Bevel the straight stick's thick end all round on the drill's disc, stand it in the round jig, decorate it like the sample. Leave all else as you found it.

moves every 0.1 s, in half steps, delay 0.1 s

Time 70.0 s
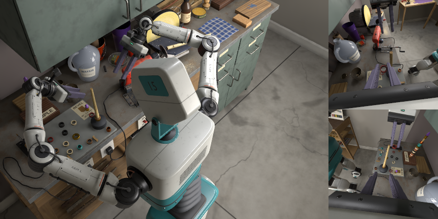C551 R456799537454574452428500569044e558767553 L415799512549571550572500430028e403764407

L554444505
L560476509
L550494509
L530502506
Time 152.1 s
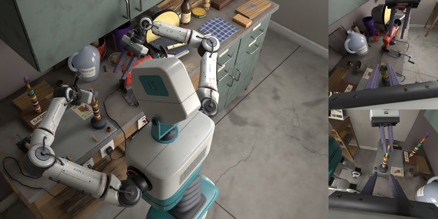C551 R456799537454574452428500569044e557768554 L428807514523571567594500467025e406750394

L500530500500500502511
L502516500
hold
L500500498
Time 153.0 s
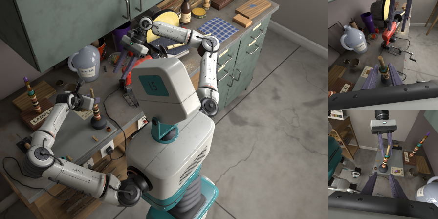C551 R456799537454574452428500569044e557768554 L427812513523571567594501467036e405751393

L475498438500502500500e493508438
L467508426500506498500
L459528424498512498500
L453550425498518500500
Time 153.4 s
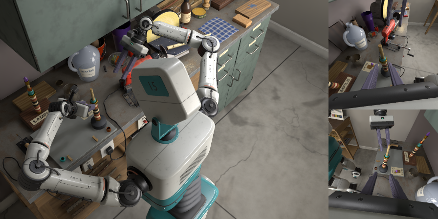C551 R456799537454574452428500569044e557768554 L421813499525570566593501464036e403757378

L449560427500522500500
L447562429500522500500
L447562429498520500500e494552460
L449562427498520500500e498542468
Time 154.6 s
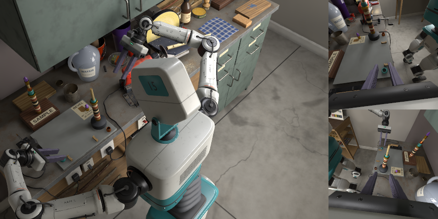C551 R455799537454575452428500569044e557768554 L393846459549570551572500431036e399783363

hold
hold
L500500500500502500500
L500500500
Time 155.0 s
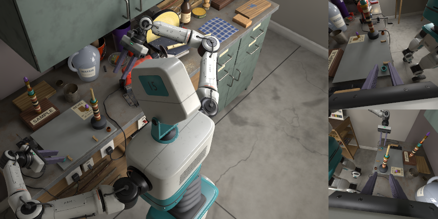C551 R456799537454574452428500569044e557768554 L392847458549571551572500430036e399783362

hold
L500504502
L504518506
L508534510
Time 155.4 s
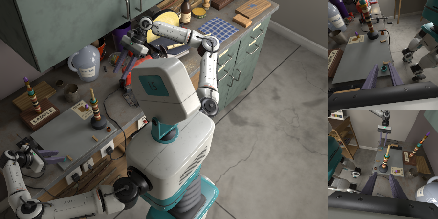C551 R456799537454574452428500569044e557768554 L392848458549571551571500430036e399783363

L510540510498498500500
L510534510498498500464
L506520506
L502508502e500494504
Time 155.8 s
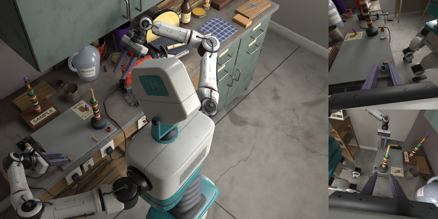C551 R456799537454575452428500569044e557768554 L395855461549571550572499431036e399786365

hold
hold
hold
L500496500
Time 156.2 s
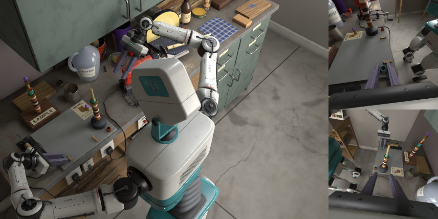C551 R456799537454574452428500569044e557768553 L395856461549571550572500431027e399785365

L500480502
L504458506
L516440522
L526430540
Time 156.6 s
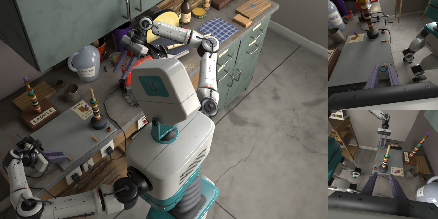C551 R456799537454575452428500569044e557768553 L396848463549571551572500431027e399782365

L535418556
L541410566
L543408568e500454540
L545406569e501452546
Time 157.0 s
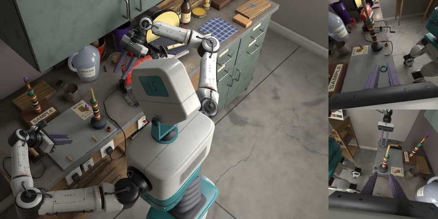C551 R456799537454575452428500569044e557768553 L403831475549571550572500431027e398777370

L543406566e503454550
L543408566e507454554
L543408568e511454558
L543408568e515456562
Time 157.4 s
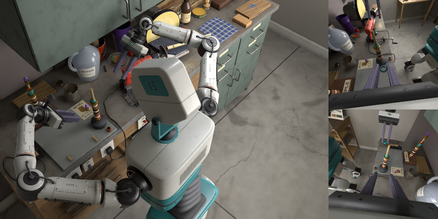C551 R456799537454575452428500569044e557768554 L414808491549571550572499431027e400763385

L541408568e519456564
L543412566e525456564
L541434566
L539460562
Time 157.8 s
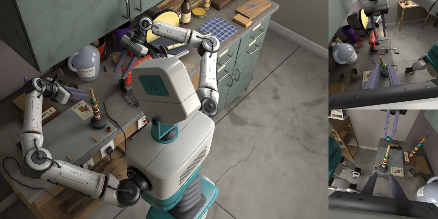C551 R456799537454575452428500569044e557768554 L422791504549571550572499430027e404756396

L531484550
L522498534
L510504518
hold
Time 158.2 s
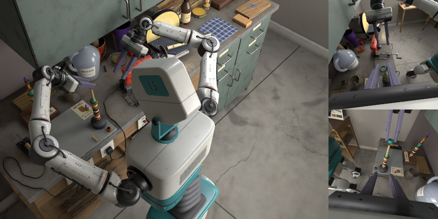C551 R456799537454575452428500569044e557768554 L428788514549571550572500431027e407753407

hold
hold
L502514498502502500500
L502532496
L502546496
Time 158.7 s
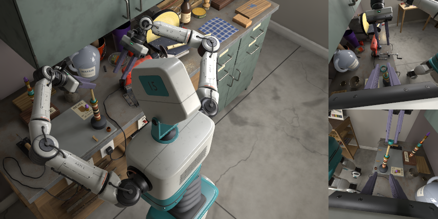C551 R456799537454574452428500569044e557768554 L429791514549571551571500430027e406755406

L500552498
L500558500e490520494
L498562500e490520494
L500550500e492518496
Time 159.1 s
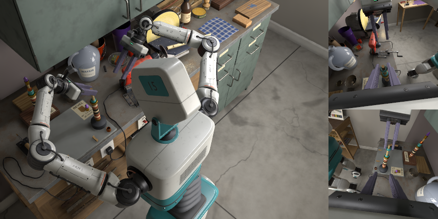C551 R456799537454574452428500569044e557768554 L429803514549571551571500430027e404760405

L500536500500500500510e494514498
L500518500500500500509
hold
hold
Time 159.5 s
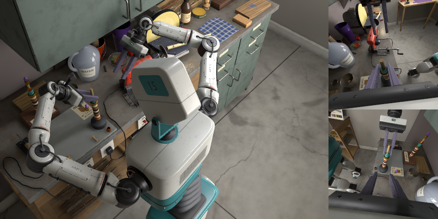C551 R456799537454574452428500569044e557768554 L428809514549570551571500430028e403762405

L498500496
L486498484
L474494474
L480494480e490516484
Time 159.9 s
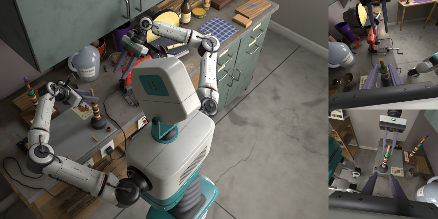C551 R456799537454574452428500569044e557768554 L427809512549571551572500430036e403762403

Le490528496
Le490536502
Le490540504
Le490544504
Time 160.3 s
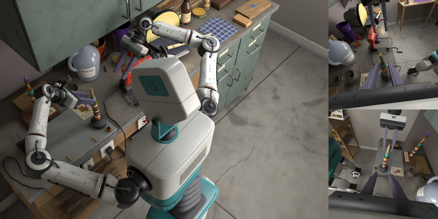C551 R456799537454574452428500569044e557768554 L425808510549571551572500430036e401767401

L496502496500498500497e492536498
L484506474500490500500e488524464
L475512450500480500500e487510428
L489528446500468500500
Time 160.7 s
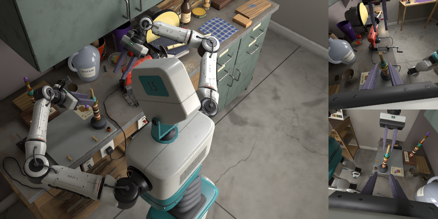C551 R456799538454574452428500569044e557768554 L423809507548571552574500433033e398775398

L511546454500456500500
L524552462500452500500
L528552466500452498500
L526550474500454498500
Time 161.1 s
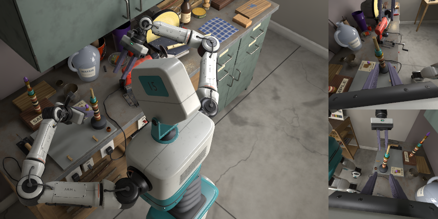C551 R456799537454574452428500569044e557768554 L424818497529571565591501458033e398774379

L526548480498456498500
L526546490498456498500e500490518
L526546500498456500500
L528548510500456500500
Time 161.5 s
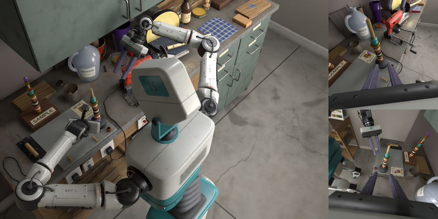C551 R456799537454574452428500569044e557768554 L430828493507571570600500491033e399770376

L530550520500452500500
L530548526500450500500
L532548530502450500500e520534642
L530544526502456500500e533532630
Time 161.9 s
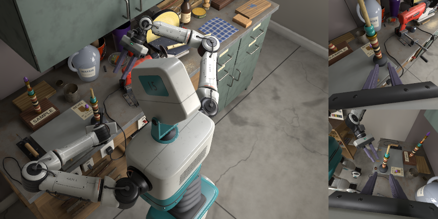C551 R456799537454575452428500569044e557768554 L436839496482571568597500525033e398775397

L524532520502466500500e535528600
L514520512500478500500
L508512504500488500500
hold
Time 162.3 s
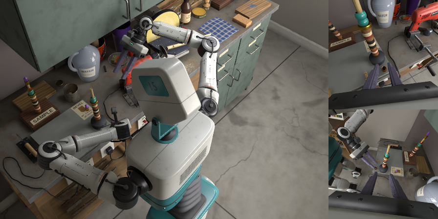C551 R456799537454575452428500569044e557768553 L442847501464570561587500550033e405781421

L500502500
hold
hold
L496518506
L492536510
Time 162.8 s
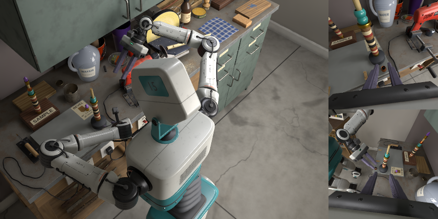C551 R456799537454574452428500569044e557768554 L442847501464570561586500551033e405782421

L492540512500500498500
L494534510500500498467
L496520506
hold
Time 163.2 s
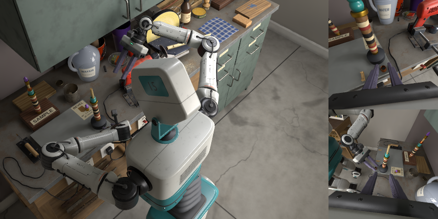C551 R456799537454575452428500569044e557768554 L440855503464571561586499551033e405787421

hold
hold
hold
L500496500
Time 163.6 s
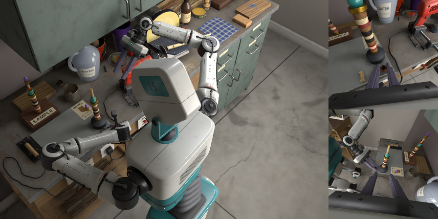C551 R456799537454574452428500569044e557768554 L440856504464571561586499551022e405787421

L500478500e504482502
Re500498500 L500456500e500466498
L500430500498500500500e498454492
L498410500e500442488
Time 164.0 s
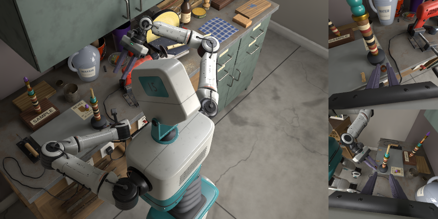C551 R455799537454574452428500569044e557768554 L440849504464571561586499551022e405781420

L500392500e502436484
L500380502e506434482
L498374502e508430478
L498374500e512434478
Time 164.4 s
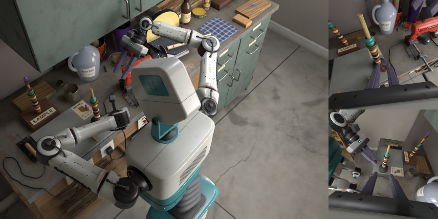C551 R456799537454574452428500569044e557768554 L440825504464571561586500551022e406766416

L498374500e514440480
L498378502e516444482
L486390512
L472410522
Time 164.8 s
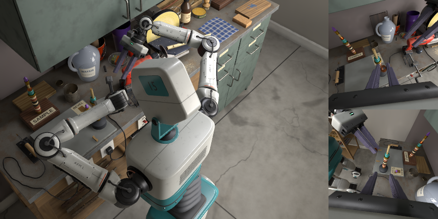C551 R456799537454574452428500569044e557768554 L440801504464571560586500551022e408757413

L454448533
L442482541
L446500537
L462504528
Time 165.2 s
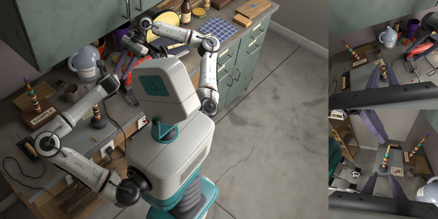C551 R456799537454575452428500569044e557768554 L429788511465572560586500551022e409755412

L482502514
hold
hold
hold
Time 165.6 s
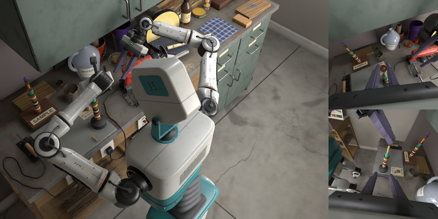C551 R456799537454575452428500569044e557768554 L426788514464571561586500551022e408756412

hold
L502514500
L502528498
L500540498502498502500
